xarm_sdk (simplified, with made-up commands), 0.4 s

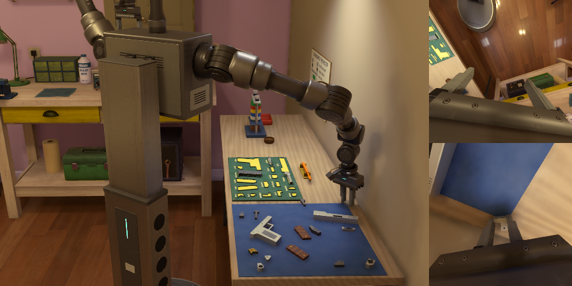R 398 -624 9, 4 -7 -100, 32 95 -6, 26. L 366 429 578, 0 0 -100, 0 100 0, 110. Base. Camera -1204 -1049 863, 78 51 -36, 54 -84 0
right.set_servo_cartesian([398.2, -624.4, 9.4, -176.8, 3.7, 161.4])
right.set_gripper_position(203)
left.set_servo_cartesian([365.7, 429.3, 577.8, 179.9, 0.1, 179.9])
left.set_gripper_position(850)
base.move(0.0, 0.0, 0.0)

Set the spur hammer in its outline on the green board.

right.set_servo_cartesian([398.2, -624.4, 18.2, -176.8, 3.7, 161.4])
right.set_gripper_position(142)
left.set_servo_cartesian([365.8, 429.3, 577.7, 179.9, 0.1, 179.9])
